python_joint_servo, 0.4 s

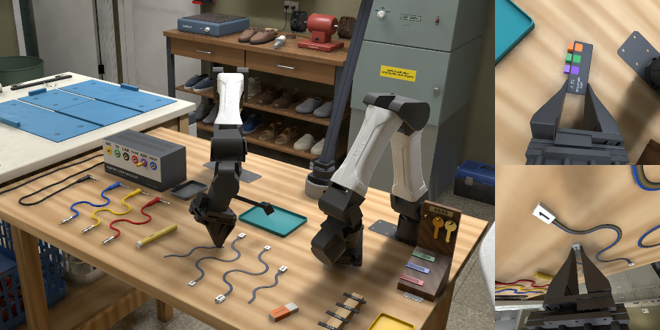R joints 40 38 78 55 109 64, 415 -25 14, 32 -16 -93, 44 90 0, 11. L joints 9 18 125 66 67 35, 200 189 19, -51 -31 -80, -54 84 2, 33. Camera 1264 759 727, -71 -58 -40, -64 76 2
right.servo_j([0.700, 0.660, 1.359, 0.966, 1.905, 1.125])
right.gripper.move(0.011)
left.servo_j([0.149, 0.322, 2.188, 1.152, 1.176, 0.616])
left.gripper.move(0.033)

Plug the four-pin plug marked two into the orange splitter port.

right.servo_j([0.671, 0.678, 1.209, 1.088, 1.905, 1.090])
right.gripper.move(0.006)
left.servo_j([0.170, 0.286, 2.165, 1.207, 1.196, 0.593])
left.gripper.move(0.028)
